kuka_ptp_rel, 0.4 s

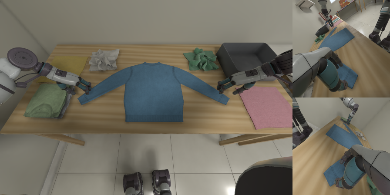R joints -9 128 -22 106 13 39 45, 497 -514 852, 1 0 -100, 26 97 0, 56, tips 21 19 153, 30 96 154, 6 96 154. L joints 62 68 -44 106 104 -71 -65, 585 336 850, 0 0 -100, 0 100 0, 56, tips 22 -19 153, 30 -96 154, 6 -96 154. Torso joints 442. Base. Head -6 60. Camera 201 -7 1381, 50 -5 -86, -11 -99 0

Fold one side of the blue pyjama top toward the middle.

L: PTP_REL {A1 -1.13, A2 -0.81, A3 -0.44, A4 -0.12, A5 -1.20, A6 1.19, A7 -0.15}
L: GRIP(56.5)
